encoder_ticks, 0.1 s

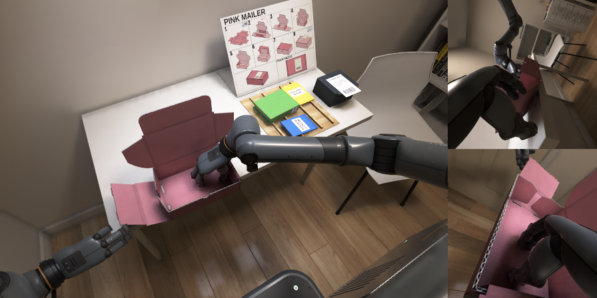R joints 39 23 -56 92 53 -57 -14, 526 77 799, 1 0 -100, 28 96 0, 45, tips 17 16 123, 26 77 125, 6 78 125, -13 40 67. L joints 1 38 21 81 107 -95 -120, 476 387 834, 53 -46 -71, 19 88 -44, 55, tips 17 -11 124, 27 -83 125, 6 -83 124, -13 -40 66. Torso joints 659. Base. Camera 167 225 1501, 52 -28 -81, -48 -88 0
2495,2310,1414,3089,2655,1399,1888,45,17,16,123,26,77,125,6,78,125,-13,40,67,2054,2477,2290,2975,3270,969,681,55,17,-11,124,27,-83,125,6,-83,124,-13,-40,66,659,0,0,2048

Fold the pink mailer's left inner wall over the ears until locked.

2498,2302,1401,3069,2654,1394,1885,50,16,16,123,27,84,126,6,81,126,-13,40,67,2094,2493,2260,3001,3284,962,779,56,17,-10,124,27,-83,125,6,-82,124,-13,-40,66,658,0,0,2048
